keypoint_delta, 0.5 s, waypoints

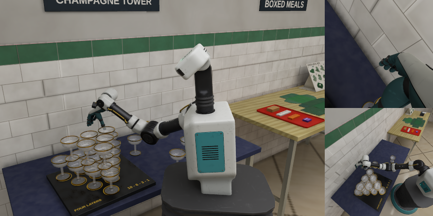R -381 632 1480, 1 100 0, -86 0 51, 96, tips 15 -13 123, 21 106 124, 4 106 125, -12 107 122, -27 101 104. Base. Camera 825, 0 33 94, 100 0 0

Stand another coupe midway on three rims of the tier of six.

R511522519502500507496499496t500500500i500501500m500500500l500504498 B500500500
